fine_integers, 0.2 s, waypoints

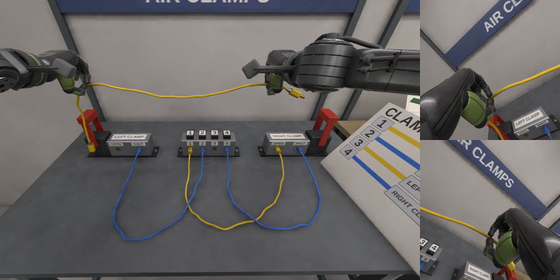R 581 -156 355, 57 -1 -82, 82 0 57, 0, tips 17 36 106, 19 52 108, 6 45 63, -10 43 56, -22 42 51. L 576 326 355, 56 0 -83, -83 -1 -56, 0, tips 17 -37 106, 19 -52 109, 7 -45 63, -10 -43 56, -22 -42 51. Base. Head 0 37. Camera 101 0 533, 80 0 -60, 0 -100 0
58127,-15610,35465,18737,18708,5824,0,1734,3624,10588,1903,5232,10812,644,4496,6262,-1027,4332,5591,-2195,4170,5071,57624,32603,35493,-18861,18719,-5774,0,1730,-3656,10622,1895,-5179,10872,651,-4492,6257,-1004,-4314,5576,-2190,-4189,5087,0,0,0,-11,6507

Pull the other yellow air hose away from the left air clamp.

58728,-15578,35145,18855,18781,5721,43,1836,4579,10090,2119,4303,10209,643,4470,6274,-1078,4364,5549,-2137,4126,5128,58229,32625,35163,-18959,18744,-5672,0,1837,-4631,10176,2134,-4291,10234,647,-4466,6325,-1019,-4341,5559,-2153,-4188,5084,0,0,0,-146,6558
